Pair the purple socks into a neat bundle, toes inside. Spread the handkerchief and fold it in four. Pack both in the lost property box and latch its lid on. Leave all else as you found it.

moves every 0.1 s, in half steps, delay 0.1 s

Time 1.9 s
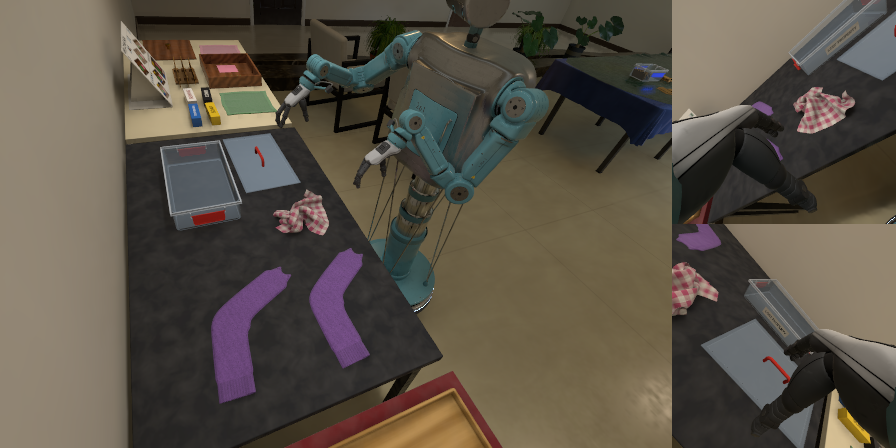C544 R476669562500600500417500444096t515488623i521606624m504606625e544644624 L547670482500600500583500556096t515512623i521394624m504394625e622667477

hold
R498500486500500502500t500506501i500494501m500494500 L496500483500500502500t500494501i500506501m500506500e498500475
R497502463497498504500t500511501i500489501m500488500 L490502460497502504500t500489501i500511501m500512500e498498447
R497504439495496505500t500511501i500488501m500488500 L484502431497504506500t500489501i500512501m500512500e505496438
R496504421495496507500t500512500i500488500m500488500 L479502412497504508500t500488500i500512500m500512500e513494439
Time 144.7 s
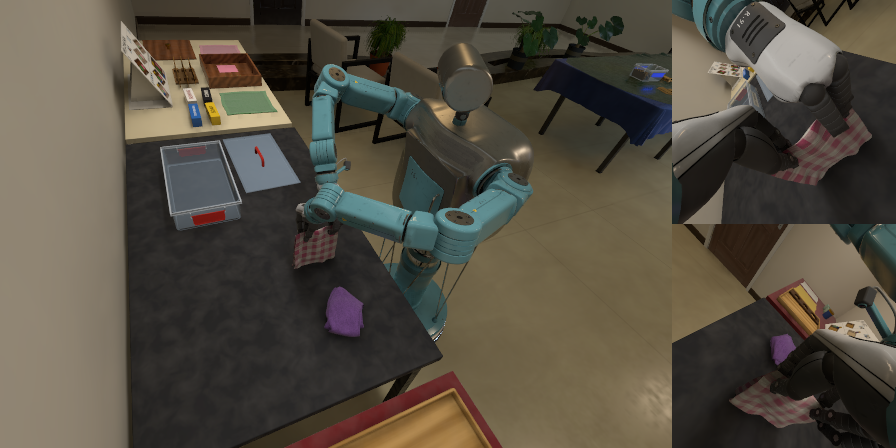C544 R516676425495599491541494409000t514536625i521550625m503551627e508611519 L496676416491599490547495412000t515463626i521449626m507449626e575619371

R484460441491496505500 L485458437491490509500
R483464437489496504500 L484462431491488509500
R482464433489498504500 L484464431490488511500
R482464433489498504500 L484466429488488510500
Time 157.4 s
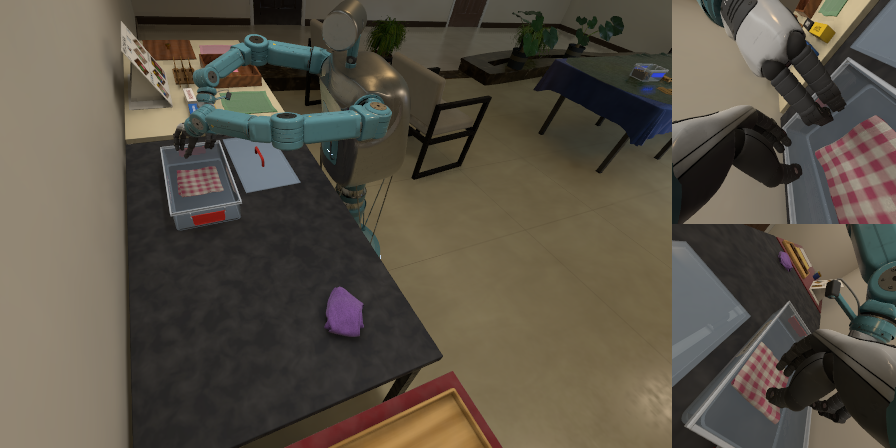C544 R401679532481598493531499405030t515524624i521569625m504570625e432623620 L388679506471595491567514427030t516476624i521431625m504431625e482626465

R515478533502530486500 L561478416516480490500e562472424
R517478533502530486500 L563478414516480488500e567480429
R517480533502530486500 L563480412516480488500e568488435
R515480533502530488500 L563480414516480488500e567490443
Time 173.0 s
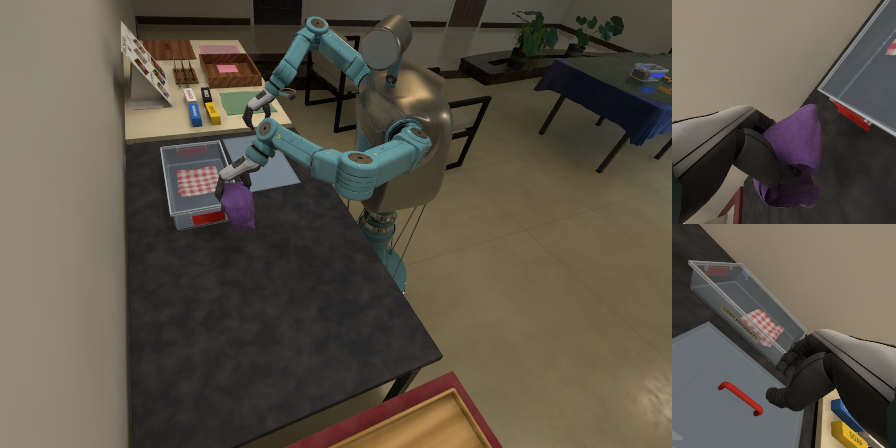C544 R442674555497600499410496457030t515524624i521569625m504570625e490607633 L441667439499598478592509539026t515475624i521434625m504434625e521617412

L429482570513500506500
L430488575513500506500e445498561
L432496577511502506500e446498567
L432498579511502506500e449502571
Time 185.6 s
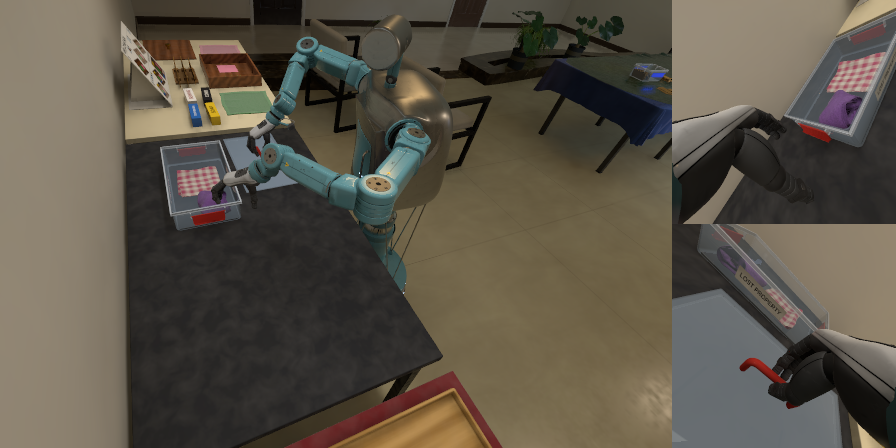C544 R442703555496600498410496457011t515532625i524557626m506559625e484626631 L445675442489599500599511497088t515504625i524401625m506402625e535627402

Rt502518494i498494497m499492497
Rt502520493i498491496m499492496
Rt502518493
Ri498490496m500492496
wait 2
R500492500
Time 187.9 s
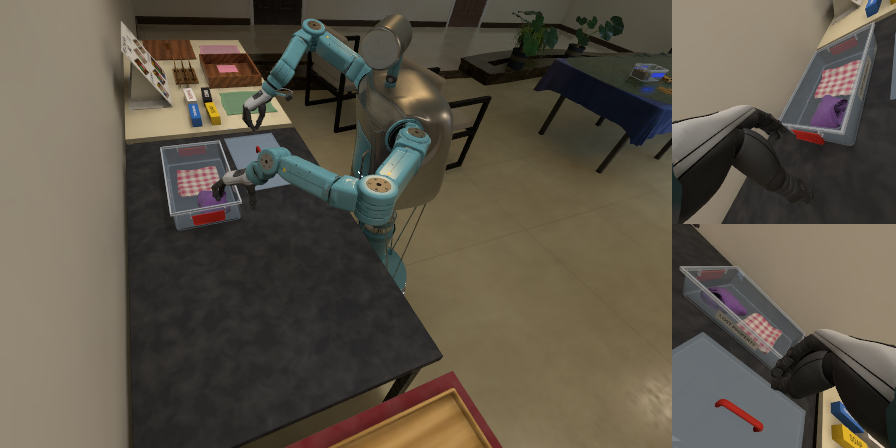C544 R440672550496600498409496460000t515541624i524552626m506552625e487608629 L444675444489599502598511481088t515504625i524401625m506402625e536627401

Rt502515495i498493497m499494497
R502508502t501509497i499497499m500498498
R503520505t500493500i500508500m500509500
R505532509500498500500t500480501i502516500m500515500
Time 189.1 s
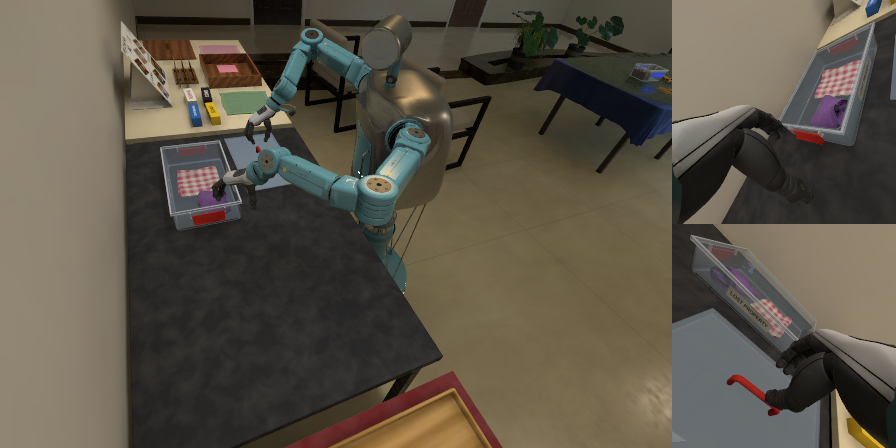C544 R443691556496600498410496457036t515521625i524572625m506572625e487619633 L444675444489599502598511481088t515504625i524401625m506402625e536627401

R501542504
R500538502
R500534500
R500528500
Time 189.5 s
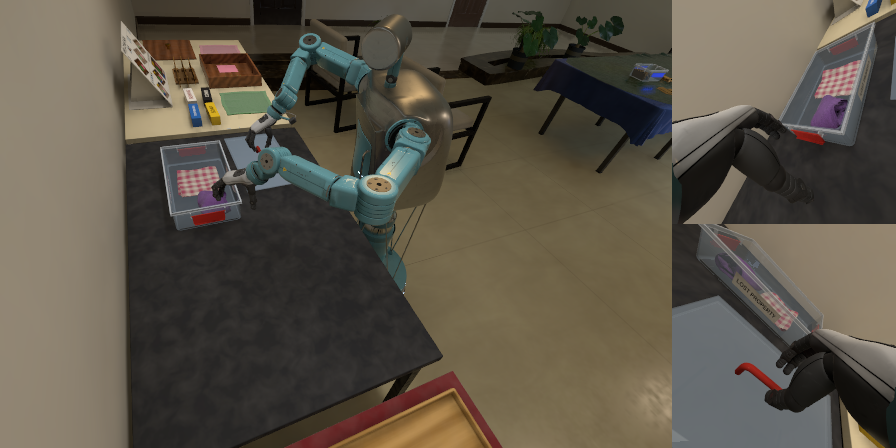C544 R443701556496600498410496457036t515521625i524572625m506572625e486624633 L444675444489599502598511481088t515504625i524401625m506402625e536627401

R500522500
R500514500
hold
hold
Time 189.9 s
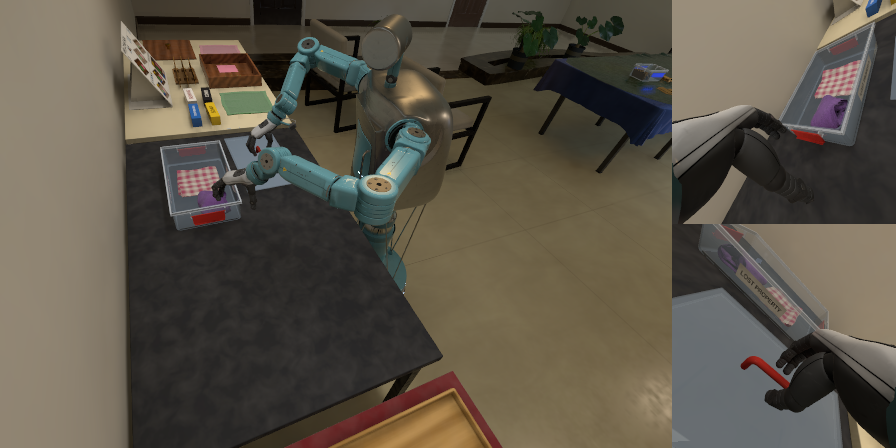C544 R443704556496600498410496457036t515521625i524572625m506572625e485626633 L444675444489599502598511481088t515504625i524401625m506402625e536627401

R500500500t500503500i500499500m500499500
Rt500506500i500495500m500495500
Rt500506500
Rt500505500i500495500m500495500
Rt500505500i500495500m500495500
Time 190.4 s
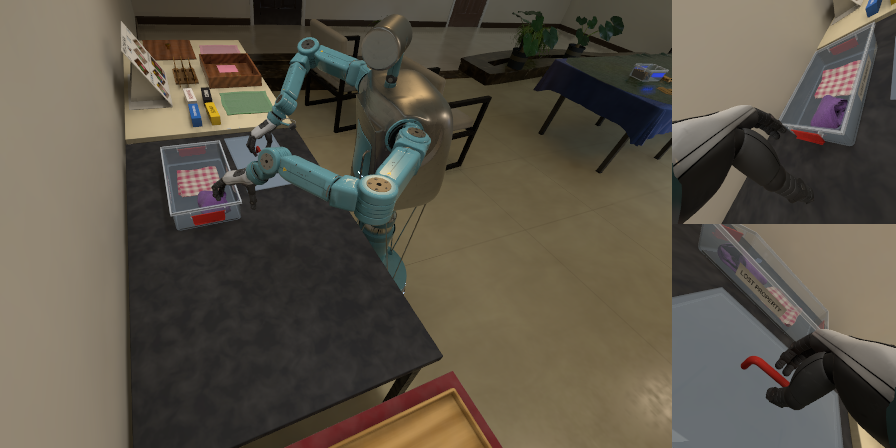C544 R443704556496600498410496457025t515527625i524567625m506567625e485627633 L444675444489599502598511481088t515504625i524401625m506402625e536627401

Rt500505500i500495500m500495500
Rt500504500i500495500m500495500
Rt500505500i500495500m500495500
Rt500505500i500495500m500495500
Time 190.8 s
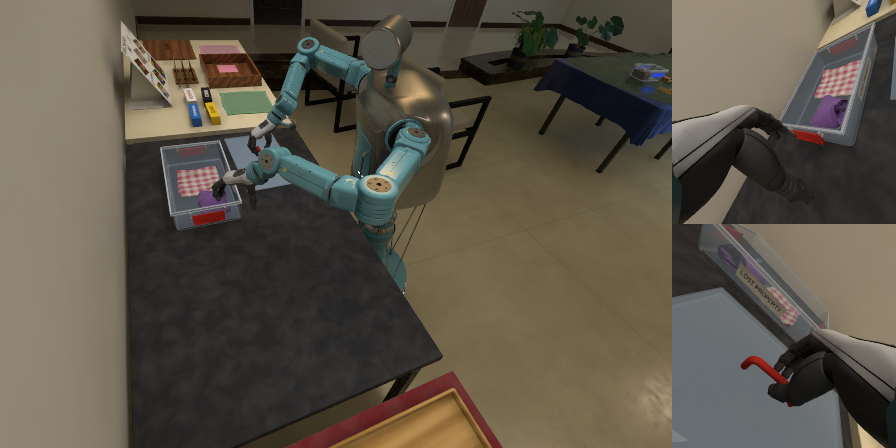C544 R443704556496600498410496457015t515532625i524562625m506562625e485627633 L444675444489599502598511481088t515504625i524401625m506402625e536627401

Rt500505500i500495500m500495500
Rt500505500i500495500m500497500
Rt500503499i500499499m500499499
Rt501511496i499496498m500496497
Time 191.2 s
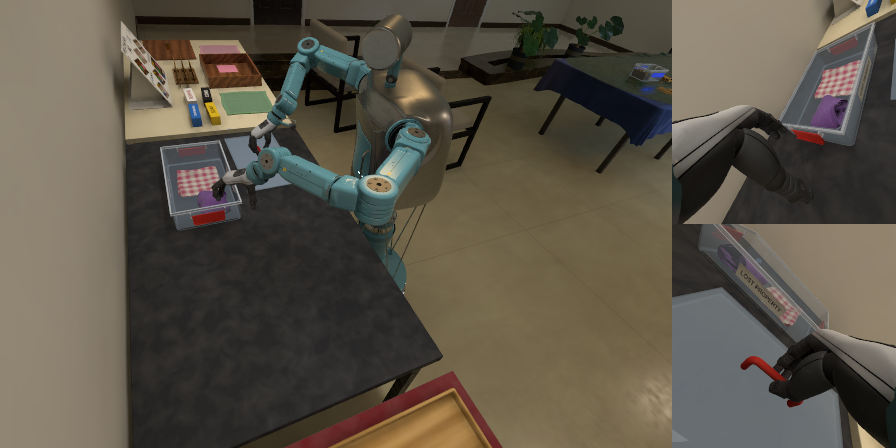C544 R443704556496600498410496457009t515535625i524558626m506558626e485626633 L444675444489599502598511481088t515504625i524401625m506402625e536627401

Rt501518493i498493497m499492496
Rt502520492i498491497m499491496
Ri498490497m499490496
Rt502518493
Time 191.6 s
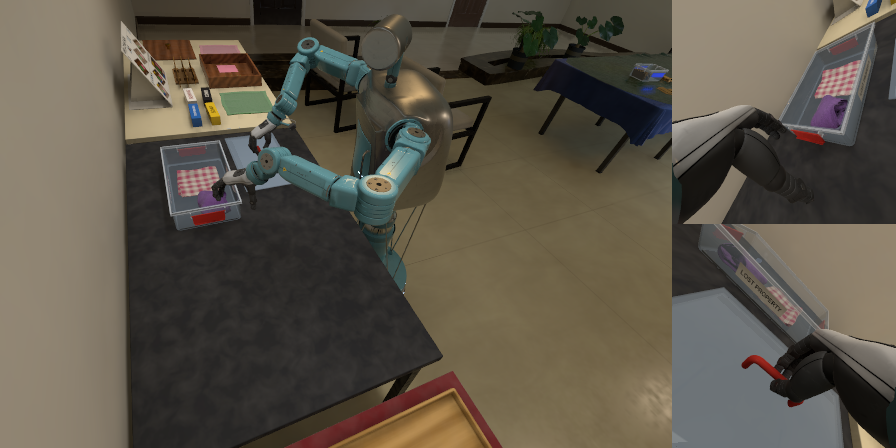C544 R443704556496600498410496457006t516537624i523558625m506558625e485627633 L444675444489599502598511481088t515504625i524401625m506402625e536627401

hold
hold
R500490500
R500480500
R500468500e502476498
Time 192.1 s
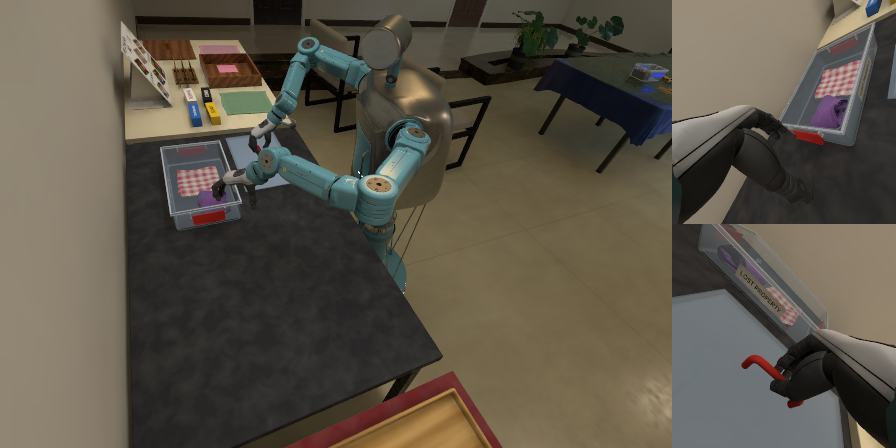C544 R443701556496600498410496457006t516537624i523558626m506557625e486626633 L444675444489599502598511481088t515504625i524401625m506402625e536627401

R502460500
R504448499
R504438501
R504432503
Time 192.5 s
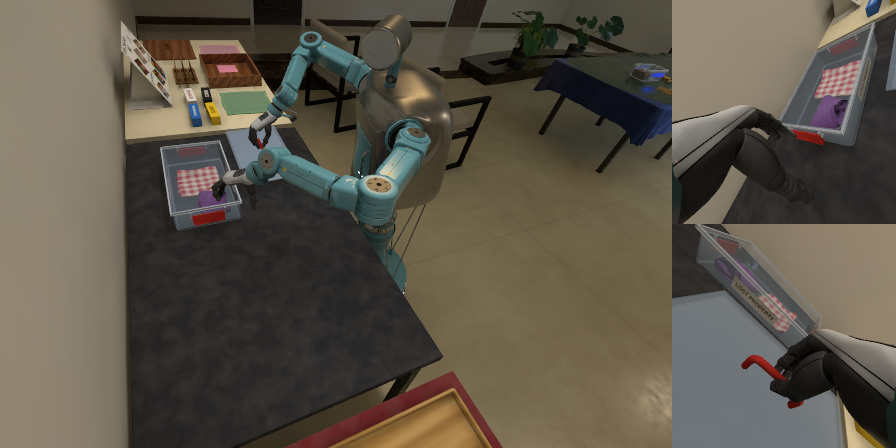C544 R444692556496600498410496457006t516537624i523558626m506557625e488619634 L444675444489599502598511481088t515504625i524401625m506402625e536627401

R504430501
R501432496e510462499 L500500500500502500500e500502500
R494438487e503460490 L500500502500504500500
R484448473500504498500 L500500502500506500500
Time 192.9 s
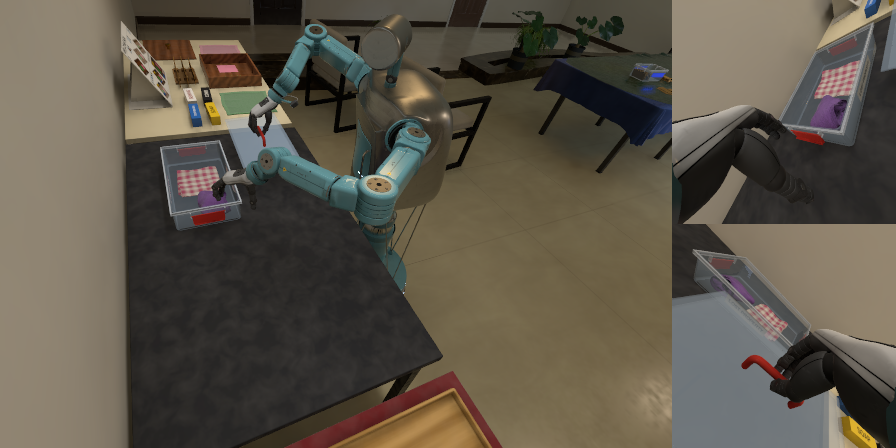C544 R444678556496600498410496457006t516537624i523558626m506557625e490612635 L444675444489599502597511480088t515504625i524401625m506402625e536627401

R474458460500506500500 L500500502500506500500
R461472448500508500500 L500500502502506500500
R454484439500510500500 L500500502502506500500
R451494432500510500500
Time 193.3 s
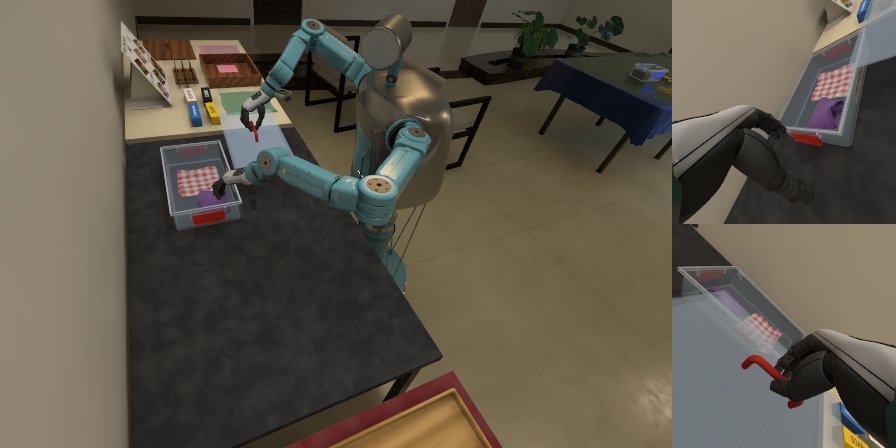C544 R436671545497600499408497462006t516537624i523558626m506557625e484608624 L444675444489599503596511476088t515504625i524401625m506402625e536627401

R448500428500510502500
R448502428500512502500e466496412
R448502428500512502500t501518493i499490496
R448502430500512502500 L500500500
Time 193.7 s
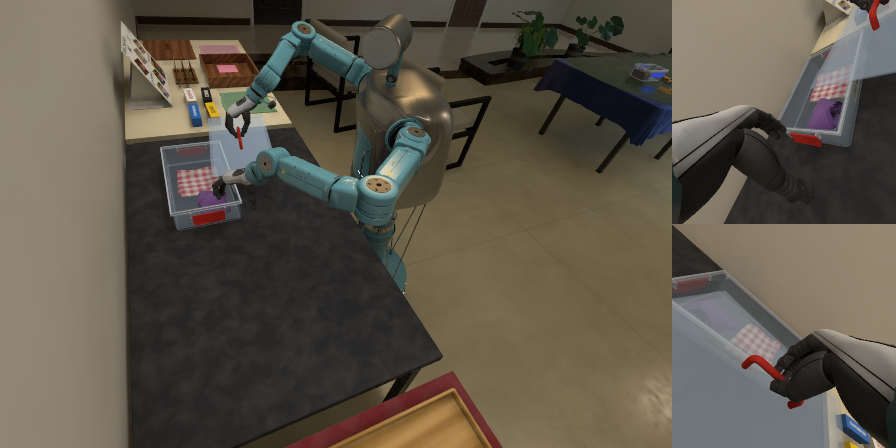C544 R426672530496600499405496470006t516537624i524558626m506557625e476607605 L444675444489599503596511475088t515504625i524401625m506402625e536627401

R448504430500512500500
R449504432500510500500
R453502434500510502500
R461502446500508502500
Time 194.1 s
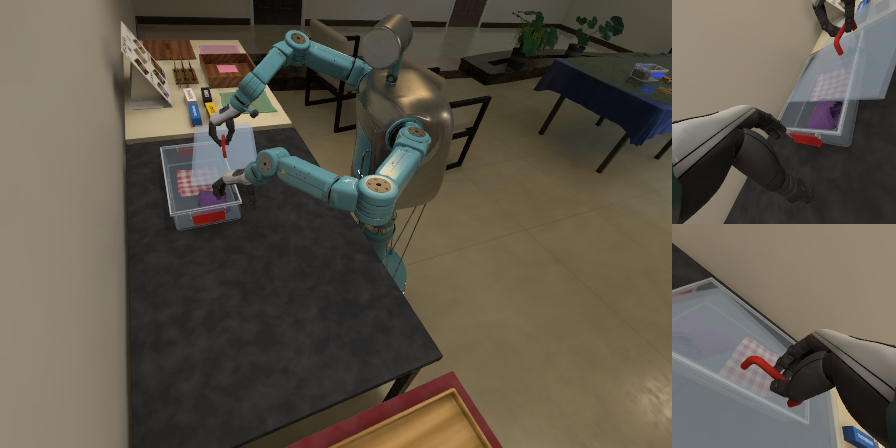C544 R415672515497600499403497477006t515537624i524557625m506557625e473612586 L444675444489599503596511475088t515504625i524401625m506402625e536627402

R470502459500506502500
R481500477500504502500
hold
hold
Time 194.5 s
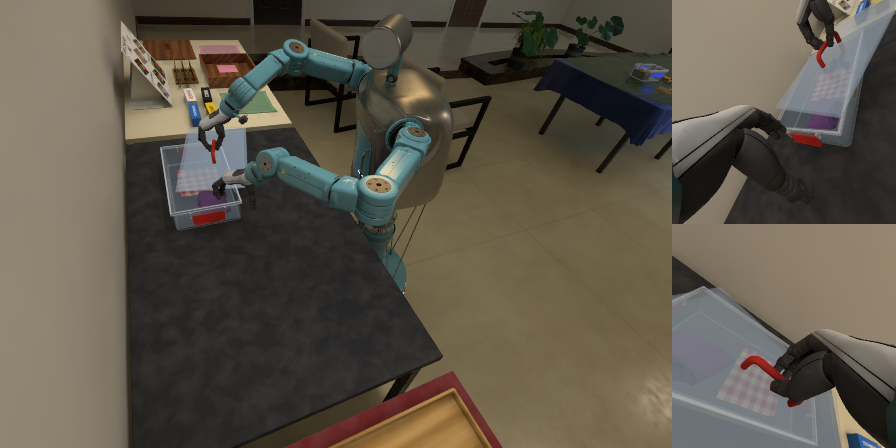C544 R411673509497600499402496481005t515537624i524557625m506557625e473614578 L444675444489599503596511475088t515504625i524401625m506402625e536627402

hold
hold
hold
R498500502
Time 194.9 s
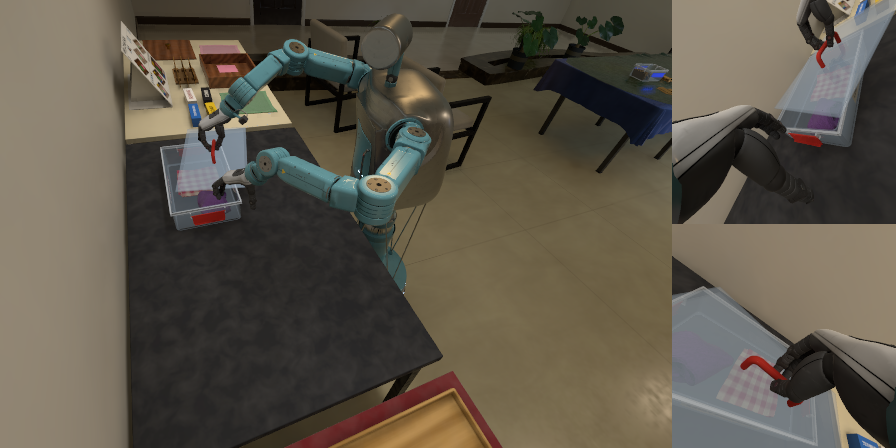C544 R411673509496600499402496480005t515537624i524557625m506557625e473614578 L444675444489599503596511475088t515504625i524401625m506402625e536627402

hold
hold
hold
B502496504
B507486515
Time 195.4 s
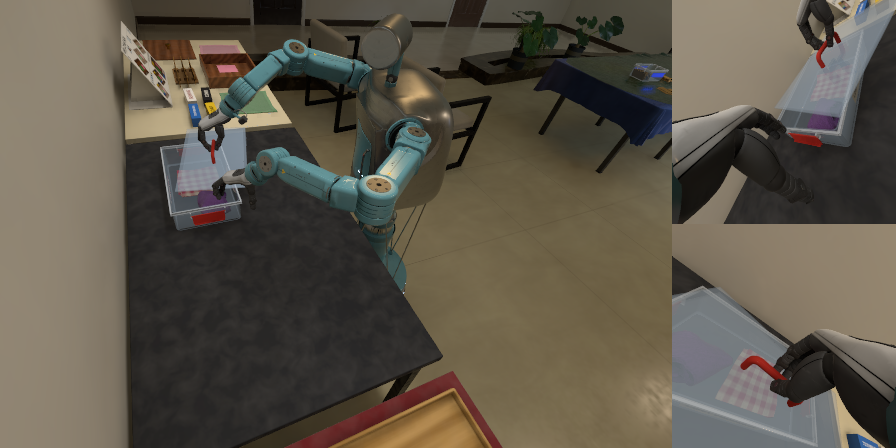C544 R411673509496600499402496480005t515537624i524557625m506557625e472615578 L444675444489599503596511475088t515504625i524401625m506402625e536627402

B513472529
B519461541
B523455548
B523454548
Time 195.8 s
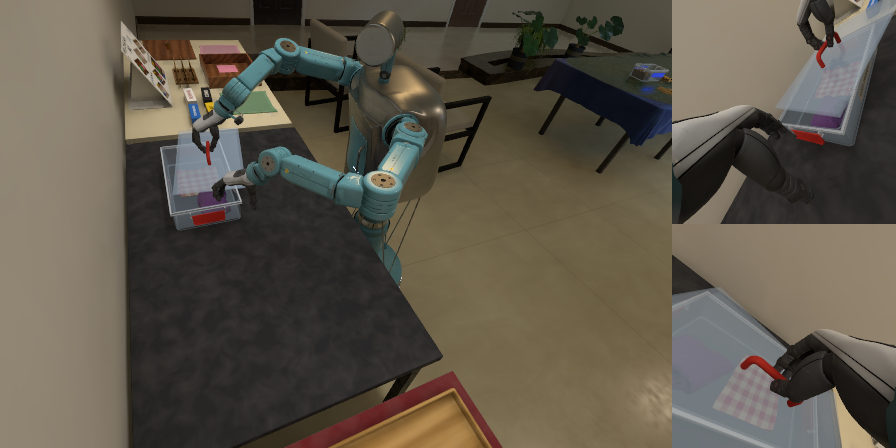C544 R405673505496600499404496471005t515537624i524557625m506557625e457615579 L444675443489599502598511485088t515504625i524401625m506402625e541627411

B520459543
B515470532
B508484517
hold
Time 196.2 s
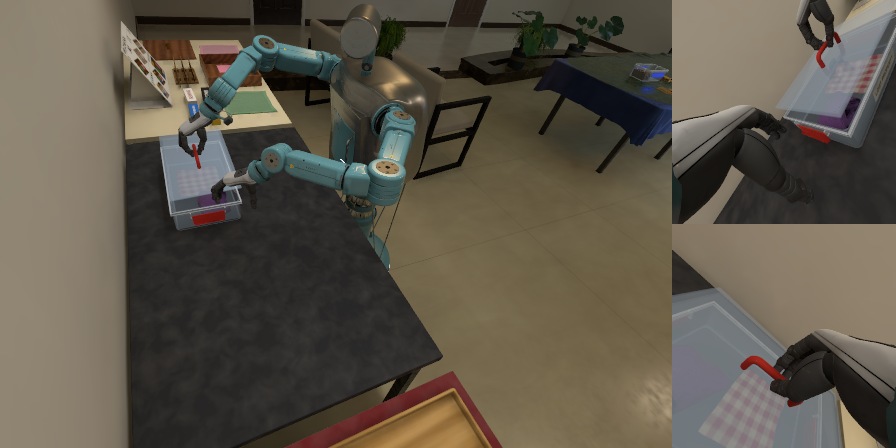C544 R397673499497600498409496460005t515537624i524557625m506557625e443615579 L444675443489599501599511497088t515504625i524401625m506402625e543627421

hold
hold
hold
hold
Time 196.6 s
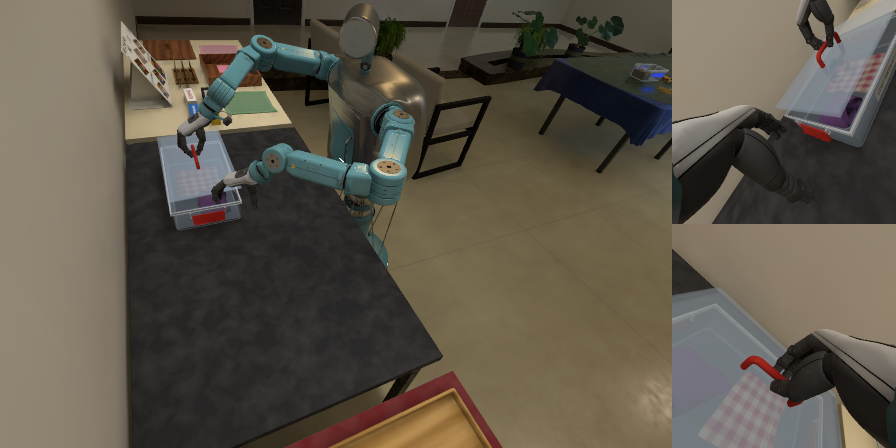C544 R398673498496600499409496460005t515537624i524557625m506557625e444615579 L445675442489599501599511497088t515504625i524401625m506402625e544627420

hold
hold
R500506500500500502500 Le498510498
R502516500499500504500
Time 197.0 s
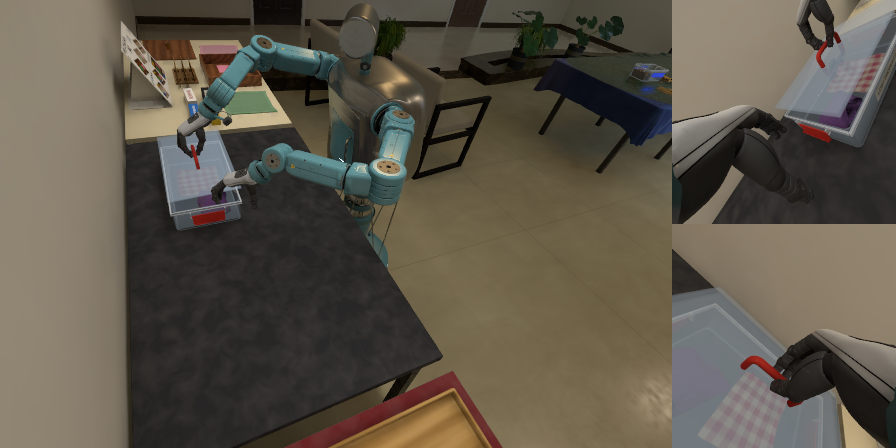C544 R398673498496600498409496460005t515537624i524557625m506557625e443615579 L445675442489599501599511497088t515504625i524401625m506402625e543628420

R502522500499502504500
R502518500499502506500
R504522501
R502520500499500504500
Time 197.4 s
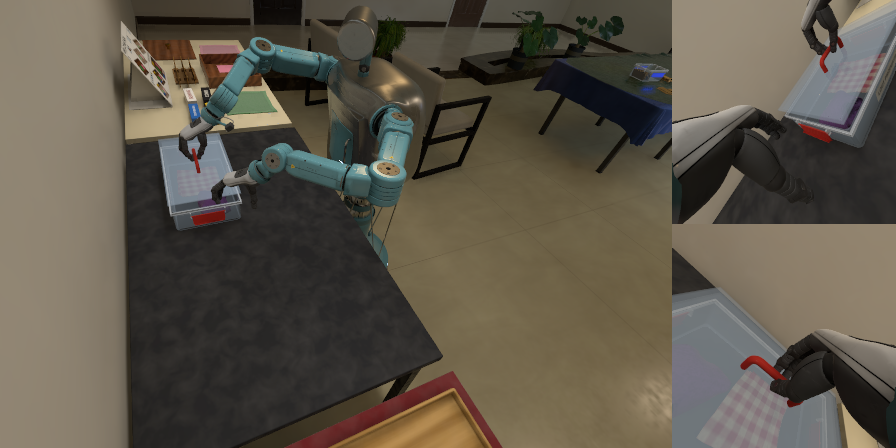C544 R398678498492600498408492460005t515537624i524557625m506557625e443617579 L445674442489599501599511497088t515504625i524401625m506402625e544628420

R502512500
hold
hold
hold
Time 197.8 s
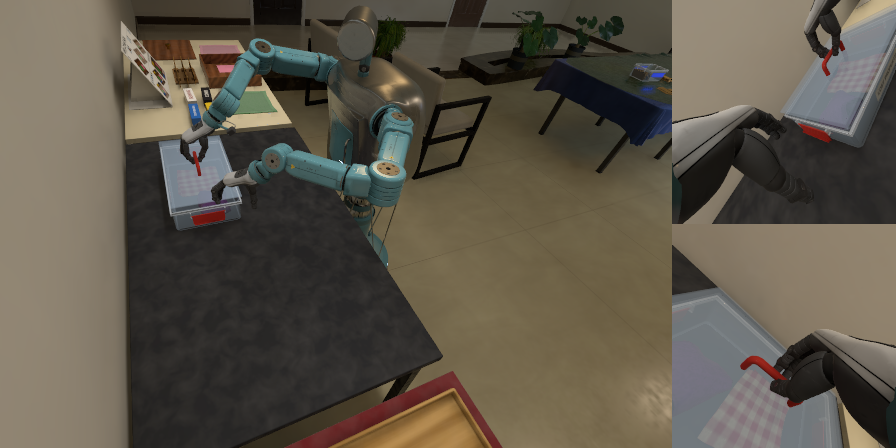C544 R398680499491600498409491460005t515537624i524557625m506557625e443618579 L445675442489599501599511497088t515504625i524401625m506402625e543628420

hold
Rt503518493i497490496
hold
hold
hold
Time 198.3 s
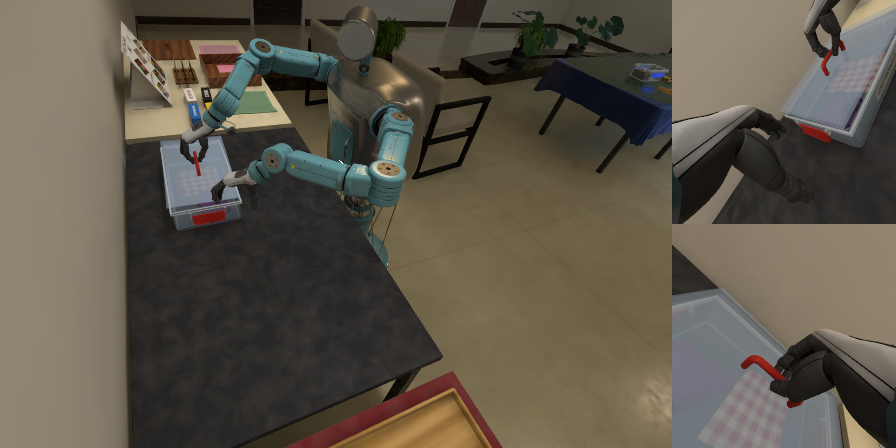C544 R398680498491600498409491460005t516537624i523557625m506557625e443618579 L444675442489599501599511497088t515504625i524401625m506402625e543628420

R500500498
R500504498
R500506500
R500508500500498500500
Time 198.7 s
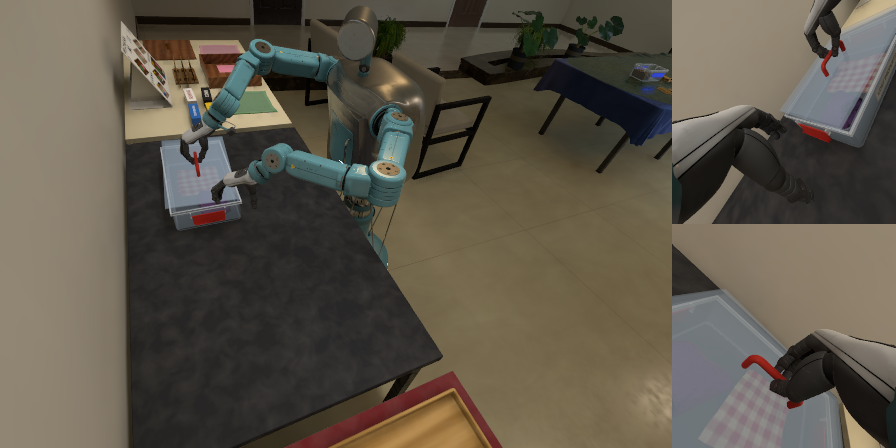C544 R398680498491600498409491460005t516537624i523557625m506557625e443618579 L444675442489599501599511497088t515504625i524401625m506402625e543628420

R500508500
R500510500
R500510500
R500510500
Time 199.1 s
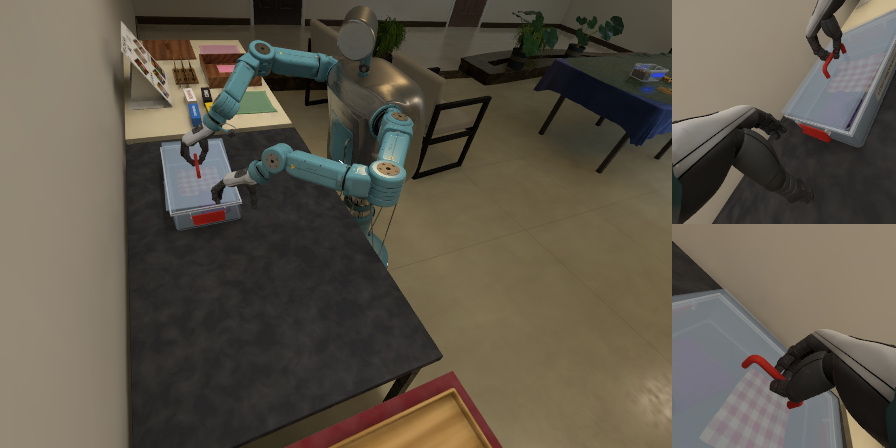C544 R398683498492600498409491460005t516537624i523557625m506557625e442620579 L444675442489599501599511497088t515504625i524401625m506402625e543628420

R500510500t501518493m500492496
R500508500
hold
hold
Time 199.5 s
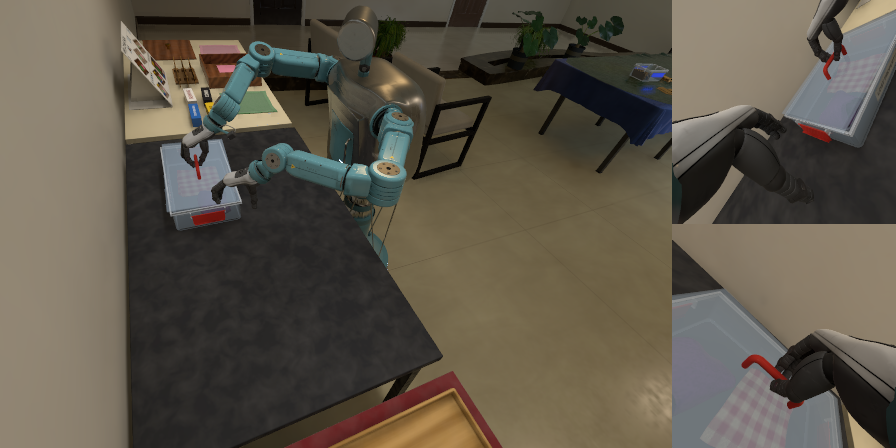C544 R398683498491600498409491460005t516537624i523557625m506556625e442620579 L445675442489599501599511497088t515504625i524401625m506402625e543628420

hold
hold
hold
R500498500500498500500
R500496500
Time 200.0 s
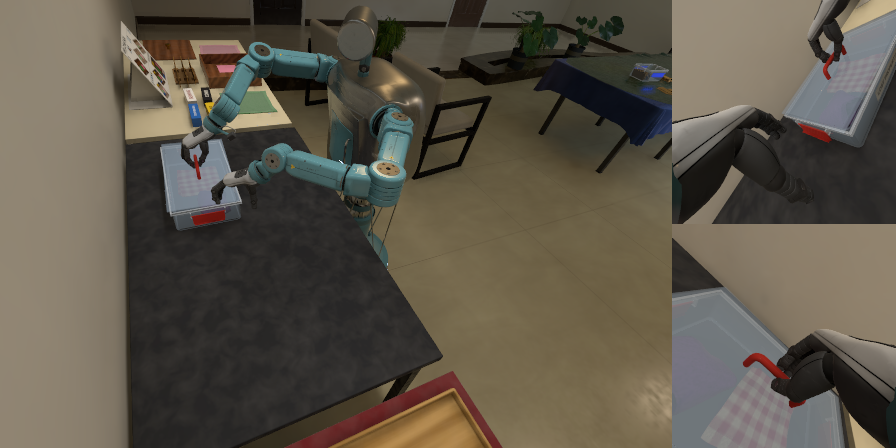C544 R398684498492600498409491460002t515539623i523556625m506556624e442621579 L445675442489599501599511497088t515504625i524401625m506402625e543628420

R500494502500498502500
R500494500500496502500
R500494500
R500494500500496500500
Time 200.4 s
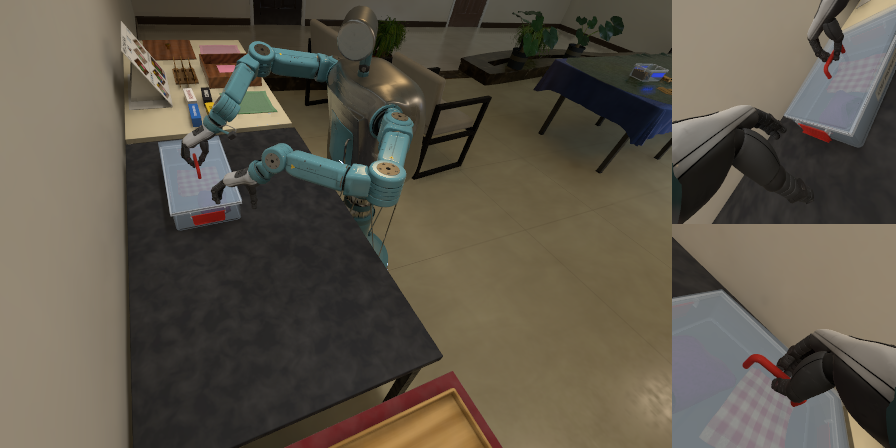C544 R398684498491600498410491457001t515540623i523556625m506555624e442620580 L445675442489599501599511497088t515504625i524401625m506402625e543628420

Rt501514495
R502496502500498502500
hold
hold
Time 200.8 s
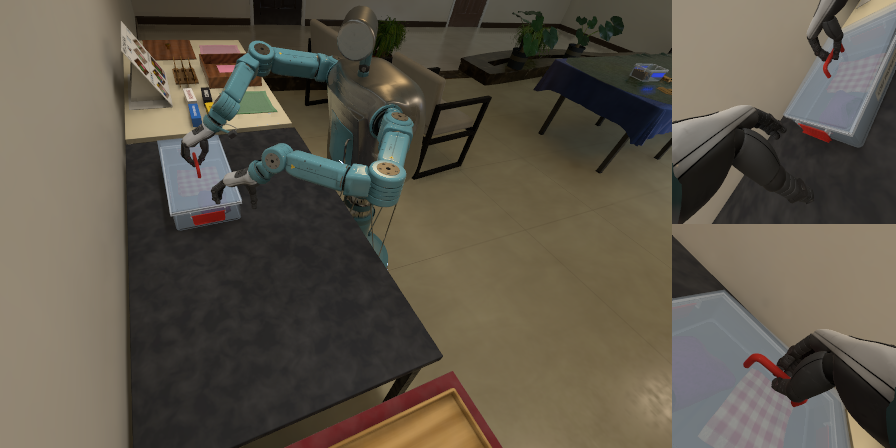C544 R398683498490599497411490456000t515540623i523556625m506555624e442620581 L444675442489599501599511497088t515504625i524401625m506402625e543628420

hold
R500502500498500498500
R500504500
R498504500498500498500
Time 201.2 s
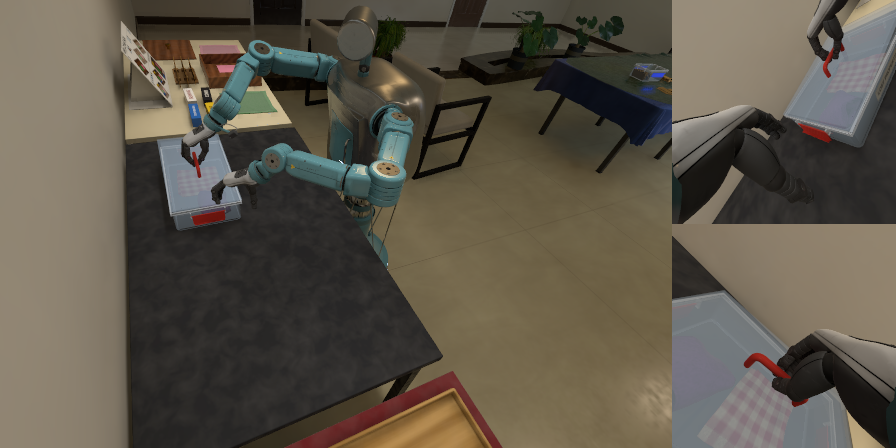C544 R398683499491600496411490456000t515541623i523556624m506554624e442620581 L444675442489599501599511497088t515504625i524401625m506402625e543628420

R500504500496500497500
R500506502i499490496
R500508502496500497500e500498502
R500508500
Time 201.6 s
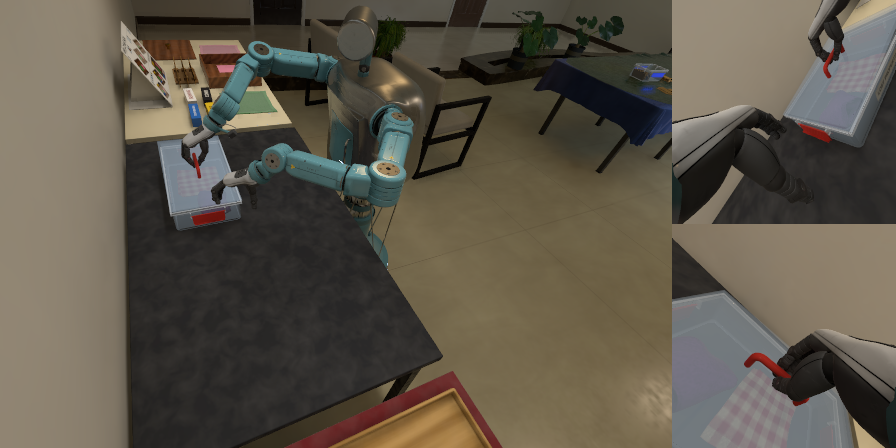C544 R398684499492600495410491456000t515542622i523555624m506553623e441621582 L444675442489599501599511497088t515504625i524401625m506402625e543628420

R500504498496500497500
R500506500
R500504502498502498500
hold
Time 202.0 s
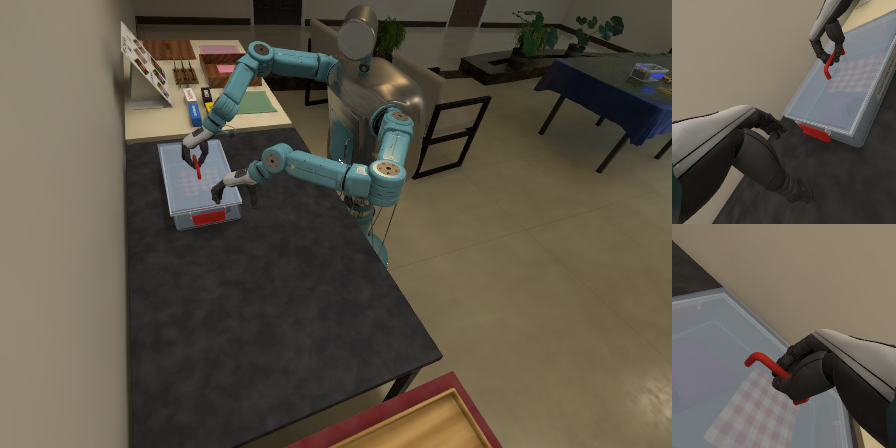C544 R398686498494600493410491457000t515542622i524554624m506552623e441621582 L444675442489599501599511497088t515504625i524401625m506402625e543628420

hold
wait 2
R502502500
R502502500500500498500
R504502501500502498500
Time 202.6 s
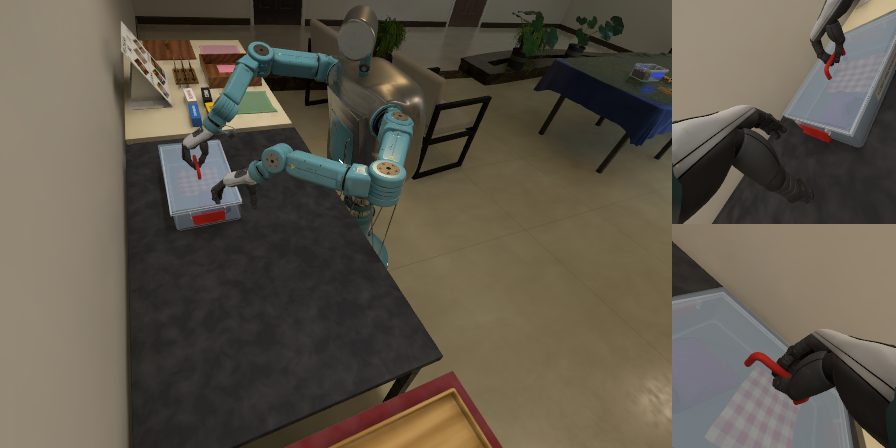C544 R398686499495600493410492458000t515543622i524554624m506552623e441622582 L444675442489599501599511497088t515504625i524401625m506402625e543628420

R504502501500502498500
R504502501500502498500
R502502500500502498500
Rm500497499
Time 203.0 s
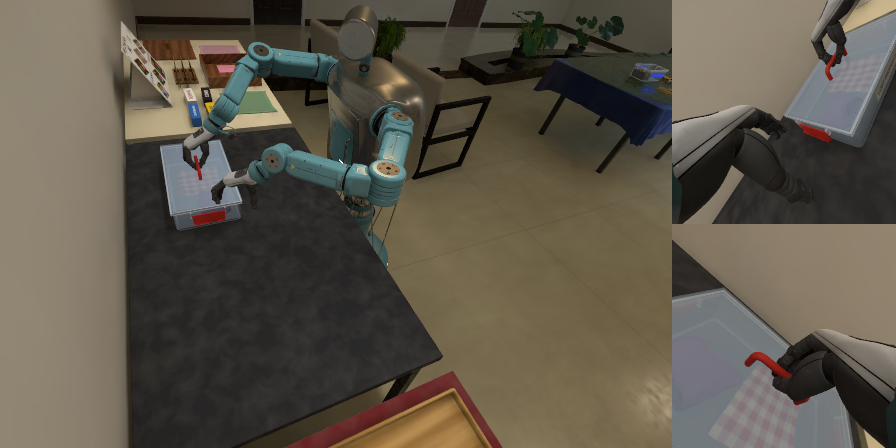C544 R399687499496600493409493459000t515543622i524554624m506552623e441622582 L444675442489599501599511497088t515504625i524401625m506402625e543628420

R502500500
Rt501510496m499496498
Ri498491496
hold
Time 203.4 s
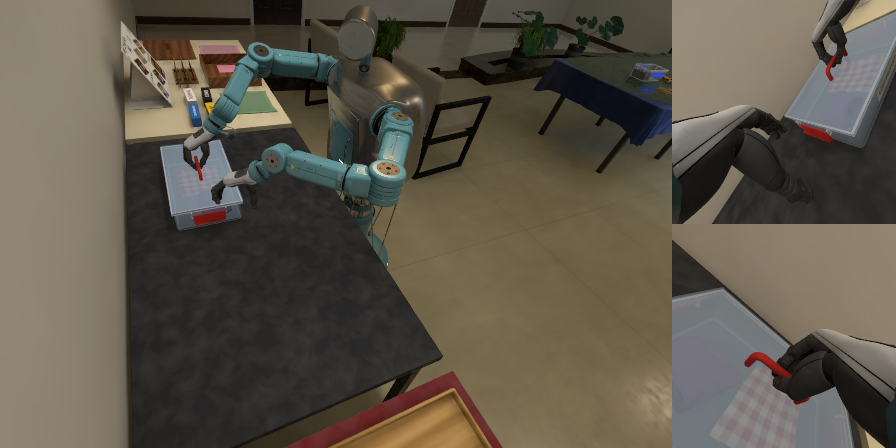C544 R399687499496600493409494460000t515543622i524554624m506552623e441622581 L444675442489599501599511497088t515504625i524401625m506402625e543628420

hold
hold
R500500500t501508498i498494498m500498499 L500500500502498498500
Rt500503499i499498499m500499499 L500498500504494499500
Rt500499500i500501500m500501500 L500496500506492499500
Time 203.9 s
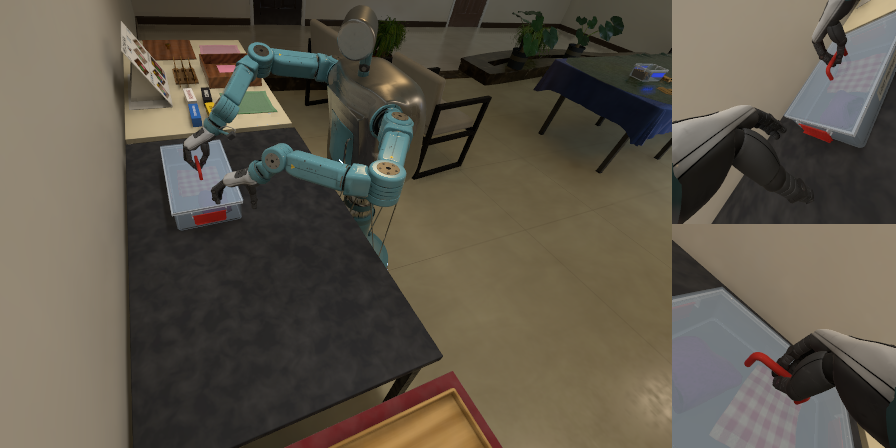C544 R399687499496600493409494460000t515543623i524553624m505551623e441622581 L445675442490599502599510498088t515504625i524401625m506402625e543628420

Rm500501500 L500496498507492497500
R500498500t500498500i501502500m500502500 L500496498508490497500
Rt500498500i500502500m500503500 L498498498508488497500
R500496500t500493500i500506500m500508500 L500498498509488495500
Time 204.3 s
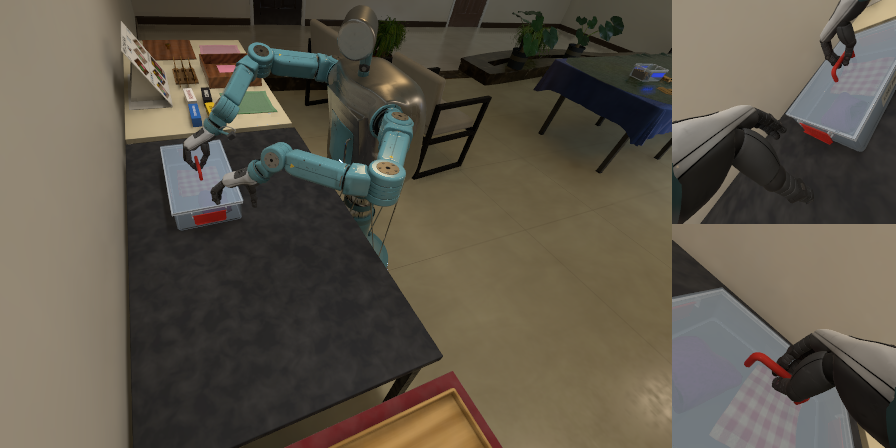C544 R399687499496600493409494459000t515541623i524556624m505553623e441622581 L444674442491599507599509506088t515504625i524401625m506402625e543628420

R500494500t500486501i500513501m500514502 L500496500509488495500
R500486500t500481501i500518501m501519502 L498494500511488496500
R500476500t500479501i500520501m501520502 L498496498513484496500
R500464502500502498500t500479501i500520501m501520501 L500496498515480494500
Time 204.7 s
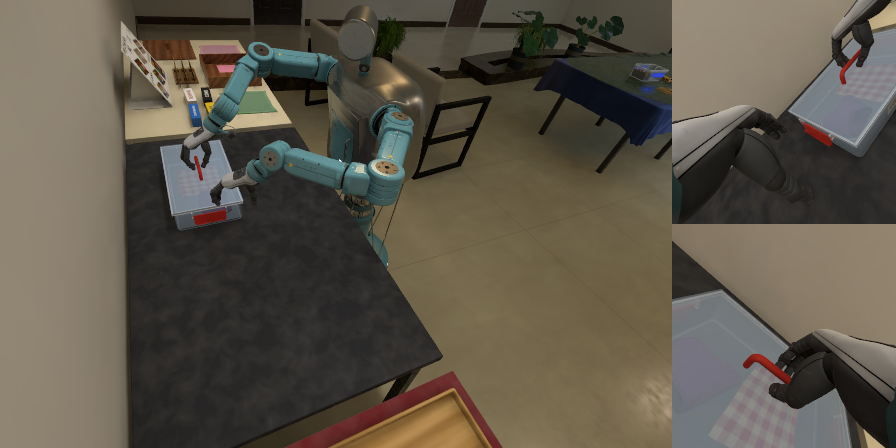C544 R399684499496600493409494460037t515522624i524574625m506574625e441620582 L444673442493599514598504517088t515504625i524401625m506402625e542628420

R497454506500504498500t500479500i500519500m500519500 L501496496515478492500
R491456517497508493500t500480500i500516500m500518500 L501496496518476490500
R488464527494512489500i500512500m500513500 L501496494520474491500
R480476540490518484500 L501496492522472491500
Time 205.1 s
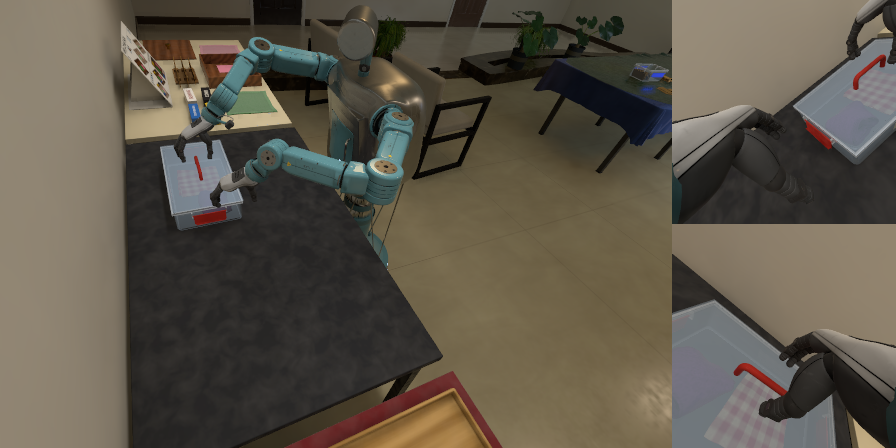C544 R398675502500600491406497465084t515498624i524596625m506596625e441617585 L445672442496596526594495534088t515504625i524401625m506402625e541627421

R475486547489524480500e492496537 L503498490522472491500
R472492554487526478500e492498541 L503498490522472491500
R471494556487526478500e494498544 L503496490522472491500
R473494557487526478500e494504544 L503496490522472491500
